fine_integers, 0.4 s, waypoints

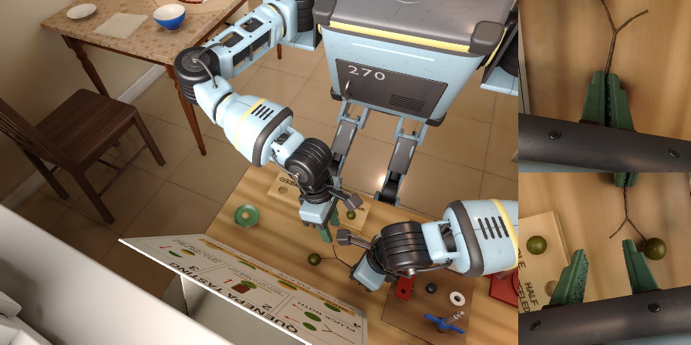R 479 9 63, 7 33 -94, 100 0 7, 38. L 523 93 14, -5 -26 -97, -99 17 0, 3. Base. Camera 828 74 743, -50 -34 -80, -47 88 -8
47932,886,6269,-20582,-20754,-4307,3788,52330,9296,1420,18876,-22377,2470,275,0,0,0

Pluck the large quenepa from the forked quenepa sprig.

53235,-728,6049,-14823,-24804,-4105,3788,52362,9295,1321,18881,-22375,2463,0,-7,-2,1
